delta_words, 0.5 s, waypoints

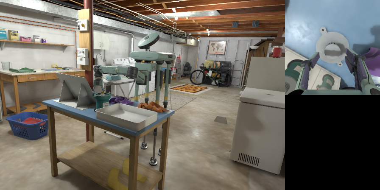R -410 409 1723, 0 100 0, 100 0 2, 76. Base. Camera 478, 1 22 97, 100 -5 0

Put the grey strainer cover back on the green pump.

R left 1 down 39 B500500500
